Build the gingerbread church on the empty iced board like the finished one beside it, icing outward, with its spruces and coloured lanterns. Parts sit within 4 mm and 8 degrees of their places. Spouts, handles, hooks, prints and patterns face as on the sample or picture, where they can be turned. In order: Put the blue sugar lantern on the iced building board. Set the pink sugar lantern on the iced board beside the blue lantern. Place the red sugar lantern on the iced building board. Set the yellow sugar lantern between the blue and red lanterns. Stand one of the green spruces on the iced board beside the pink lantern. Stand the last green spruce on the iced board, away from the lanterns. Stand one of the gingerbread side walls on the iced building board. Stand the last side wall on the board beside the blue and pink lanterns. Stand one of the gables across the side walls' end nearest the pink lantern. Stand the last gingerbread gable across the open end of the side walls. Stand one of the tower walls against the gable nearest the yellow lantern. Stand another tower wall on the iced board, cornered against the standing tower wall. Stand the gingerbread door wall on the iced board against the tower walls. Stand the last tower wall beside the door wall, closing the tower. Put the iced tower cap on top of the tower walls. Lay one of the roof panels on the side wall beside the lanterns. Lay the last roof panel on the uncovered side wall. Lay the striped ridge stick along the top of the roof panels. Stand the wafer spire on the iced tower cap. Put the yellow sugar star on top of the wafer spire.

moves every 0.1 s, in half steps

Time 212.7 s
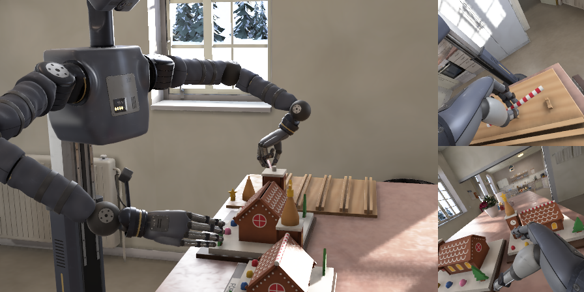C514 R488618551557544569582480446096t515488623i521606624m504606625r487607622l472604602e374562534 L543627728501600501600499502006t515465624i523444626m506444626r491459562l479460556e509549765

L483446416501432499500r499500497
L480448405501428499500m500509496r499500497l500500498
L477452397500426500500
L477456394499426499500r500499497l500500498
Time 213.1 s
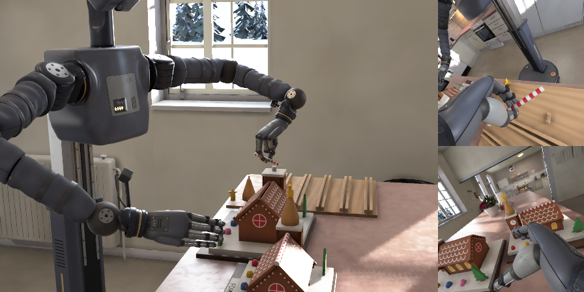C514 R488618551557544569582480446096t515488623i521606624m504606625r487607622l472604602e374562534 L539616707501600502585498553005t515465624i524444625m507445626r490460559l479460553e507547767

L479458393499426499500
L480460391500430500500
L482462390500432500500r500499499l500499499e510490493
L483464389500434500500e516488485
